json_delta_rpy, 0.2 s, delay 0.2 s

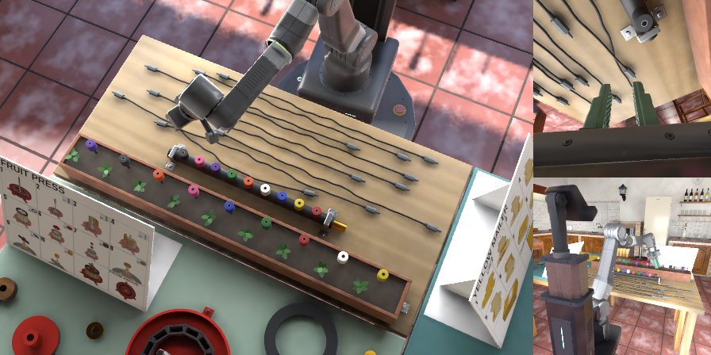R 521 -306 150, -10 -38 -92, 86 -50 11, 24. Base. Camera 1107 189 1519, -34 -16 -92, -36 93 -3

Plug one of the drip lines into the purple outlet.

{"arm": {"position": {"x": -6.9, "y": -22.8, "z": -25.2}, "rotation": {"roll": -4.0, "pitch": 3.1, "yaw": 6.0}}}
